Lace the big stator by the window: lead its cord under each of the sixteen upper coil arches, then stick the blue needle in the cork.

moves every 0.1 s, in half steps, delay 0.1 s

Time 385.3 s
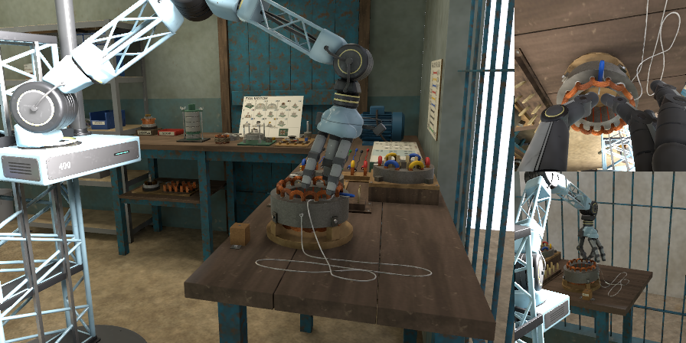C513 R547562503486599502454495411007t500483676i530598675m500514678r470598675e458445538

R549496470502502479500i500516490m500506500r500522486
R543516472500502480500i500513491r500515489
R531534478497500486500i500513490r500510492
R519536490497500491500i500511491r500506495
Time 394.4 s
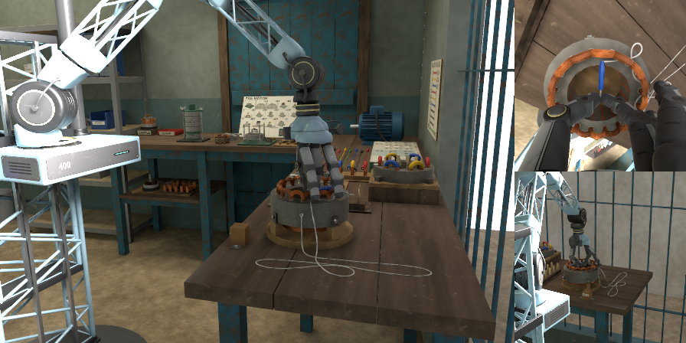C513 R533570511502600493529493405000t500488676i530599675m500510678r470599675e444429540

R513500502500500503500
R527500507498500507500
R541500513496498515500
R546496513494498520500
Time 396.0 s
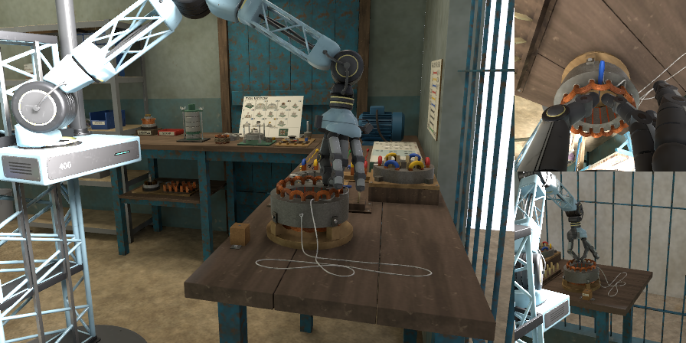C513 R546564516486598489531494405002t500486676i530599675m500512678r470599675e454441544

R547486511514500486500i500519487r500515491
R554504512517500486500i500518487m500505500r500515490
R544524508513502487500t500497500i500513490r500513490
R530536508506502489500i500508494r500507494
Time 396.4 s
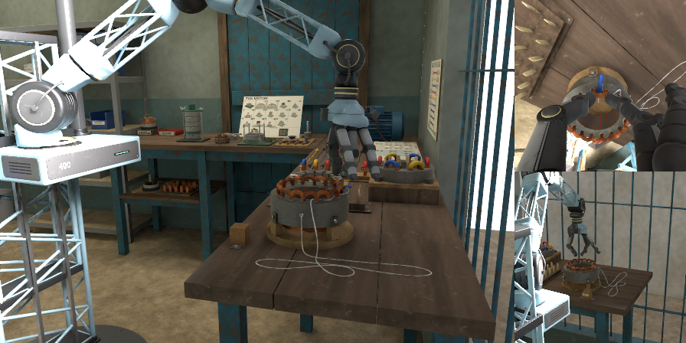C513 R555561518495600497530499405016t500480676i530616664m500519678r470615666e455442540

R514532506503500492500i500505496r500505496
R504522499r500505496
hold
Rr500505496
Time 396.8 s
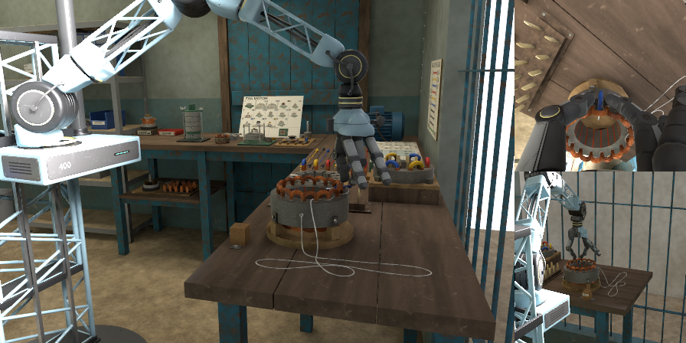C513 R559567519500600500530500405018t500478676i530624658m500520678r470621660e457444539

R499502499
hold
R499504499
R499514499500502500500r500502498
R497524497500504500500t500503500m500498500r500502498
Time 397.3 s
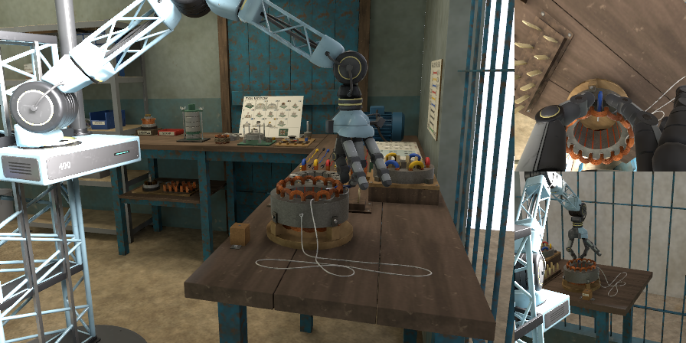C513 R559567519500600500530500405018t500478676i530624657m500520678r470623659e457444539

R497524497t500506500m500495500
R500514497500502500500
R500506497t500506500m500495500
Rt500506500m500495500
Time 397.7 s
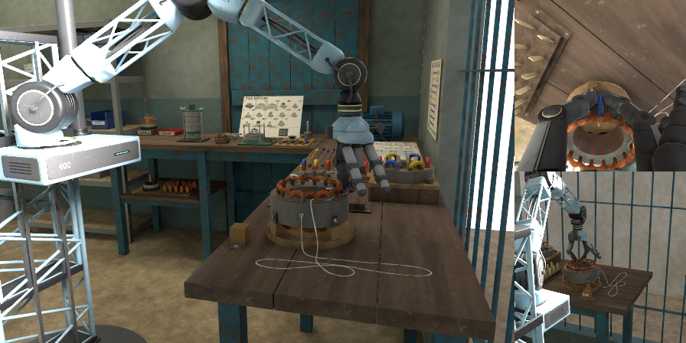C513 R559571519500600500528500404011t500482676i530624657m500516678r470622659e458446539

Rt500506500m500495500
R500500500t500502499m500497499r500502498
R508498503t500507497i500496503m500489496r500499500
R520496506500498500500t500511495i500493506m500483493r500496504
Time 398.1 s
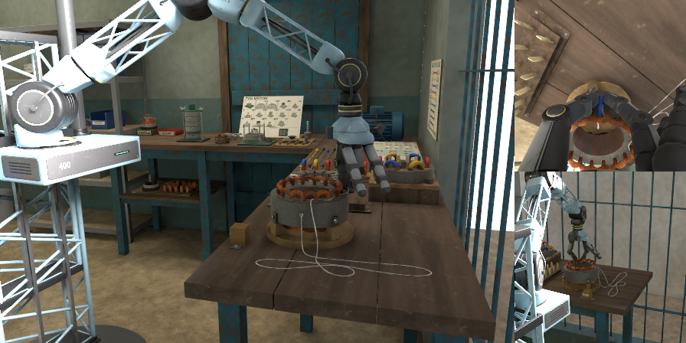C513 R559571519500600500528500404005t500486677i530624657m500515679r470622659e459446539

R535498510t500512495i500493506m500482493r500493506
R545500515500496500500i500492506m500483493r500493505
R552502525500492500500i500492506r500493505
R553500538500486500500i500492506r500493505
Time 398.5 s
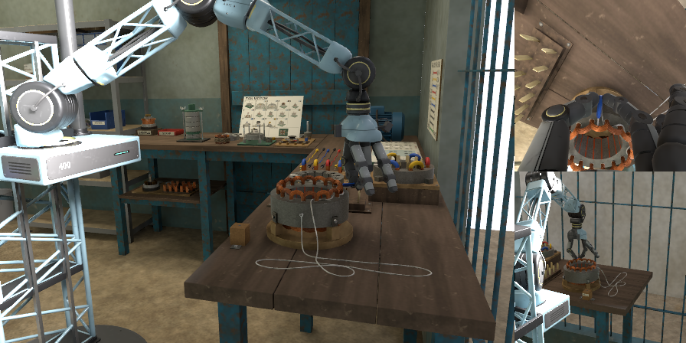C513 R566570522500600500529500404003t500486676i530617663m500513678r470615665e462451539

R546500553500478500500i500492505r500492505
R533502563500470500500i500492505
R508502562501468499500i500492505
R482502551501468499500i500492505r500496502
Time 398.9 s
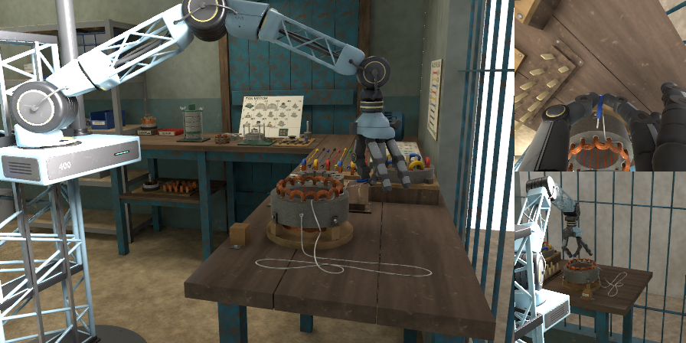C513 R576570532499600499544500410003t500486676i530607670m500513678r470606671e467460542

R456500523501472499500i500493504r500496502e481472532
R442500501500478500500
R444500485500486500500r500496502
R458500480500492500500
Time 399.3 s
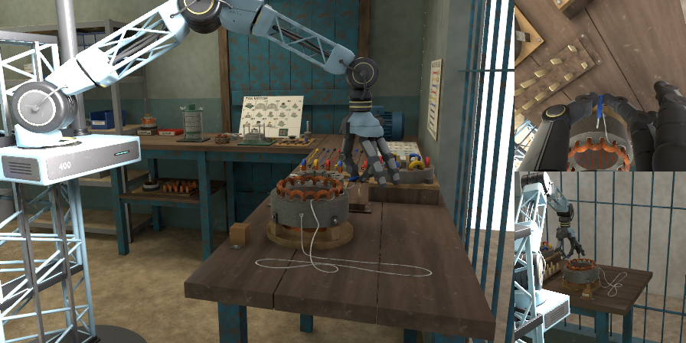C513 R569570539500600500561500421003t500486676i530599675m500513678r470602673e462453545

R476502484i500499500r500496502
hold
hold
Ri500497501r500498501
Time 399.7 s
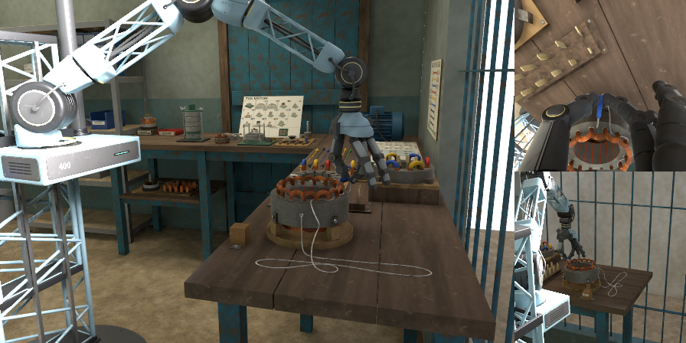C513 R563570537500600500564499423003t500486676i530597675m500513678r470598675e459447544

hold
hold
R490500490506496494500
R478500480514490486500
R465494467520492481500
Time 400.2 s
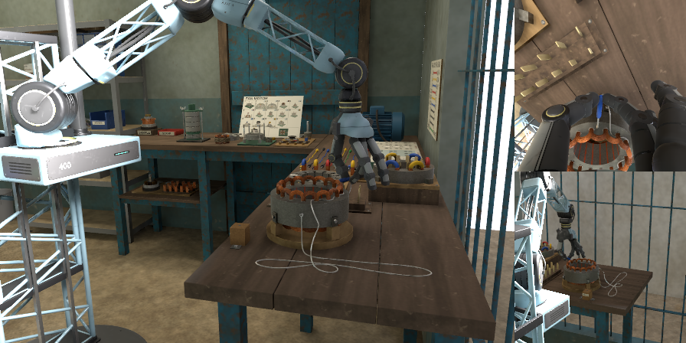C513 R563571537501600501565500424003t500486676i530595676m500513678r470596676e458446543

R457494461522496479500
R458494463522500479500
R461494465520500481500
R471496473516500485500
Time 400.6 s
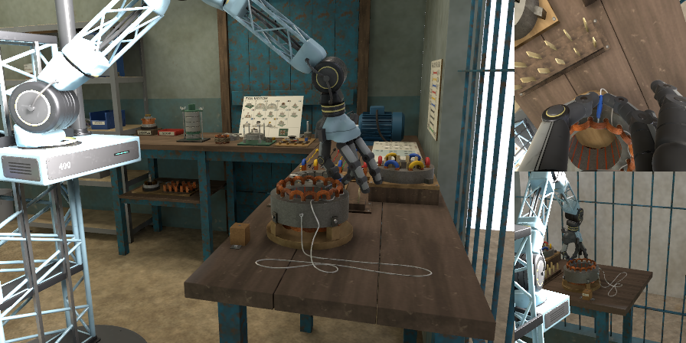C513 R555569530516598515568500427003t500486676i530595676m500513678r470596676e449434529

R483500483510500490500t500510496m500485494r500499500
R493502493t500505498m500493497
R496502496t500499500m500500501r500501500
Rm500501500r500501500
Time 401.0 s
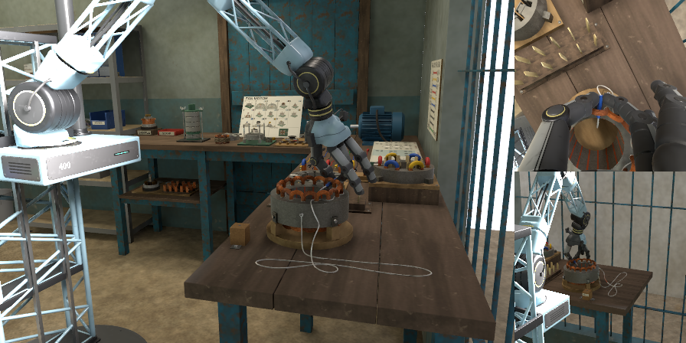C513 R551568527524595522568500427004t500486676i530595676m500514679r470595676e444430520

Rt500499500
R501490499496504504500t500499500m500500499
R506474500491510511500t500498499m500501499
R497462497486510514500t500494499i500505497m500505499r500505497
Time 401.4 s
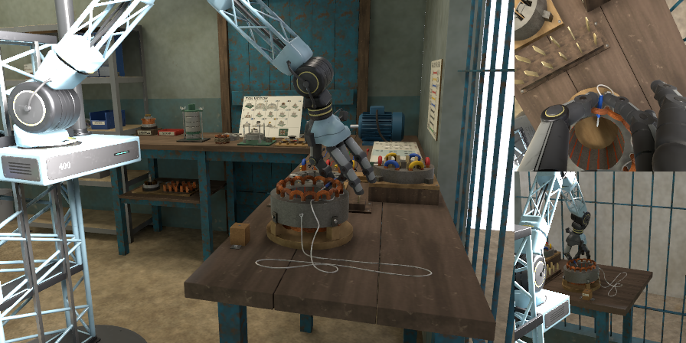C513 R551567527523595521567501426007t500485676i530595676m500515679r470597676e444430521

R483464486480504517500t500499500i500516491m500499500r500515491
R468476473474502517500t500498500i500520488m500501500r500521487
R458494465473502515500i500520488r500519487
R459516467477502514500i500513491r500514489
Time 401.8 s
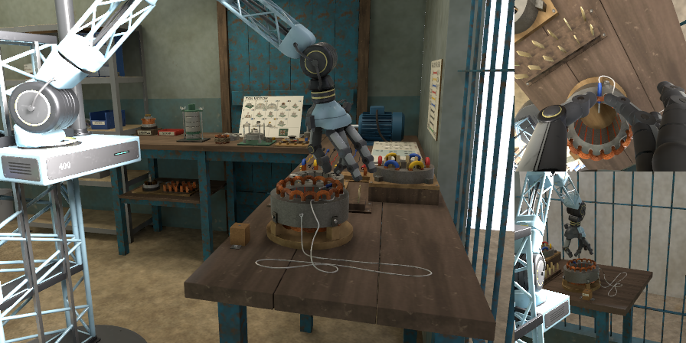C513 R548560524513599507564498423011t500482676i530607669m500516678r470609669e443427533

R469534471484500512500i500510493r500508493
R482538481490500510500i500506495r500506495
R492528491
R497514497i500502498
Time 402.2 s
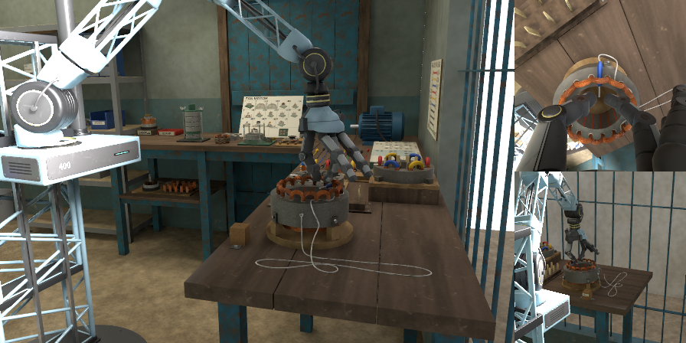C513 R541566518505600495564494423012t500481676i530622659m500517678r470623658e444429538

hold
hold
hold
R497514497501496499500
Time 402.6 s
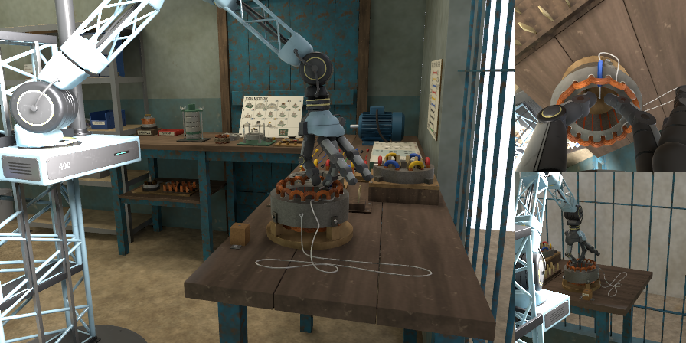C513 R541567518504600495563493423012t500481676i530624657m500517678r470625657e445430539

R497524497501494499500t500502500m500498500
R499524496t500505500m500495500
R500514497500498500500m500495500
Rt500505500m500494500
